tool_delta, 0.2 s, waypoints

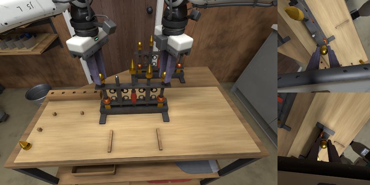R 100 308 382, 1 100 0, 42 0 -91, 26. L -143 308 372, 0 100 0, -34 0 -94, 26. Base. Head -3 46. Camera 530, 0 72 70, 100 0 0

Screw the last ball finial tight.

R500500500500500501513 L501501500500500501513 B500500500 E501500
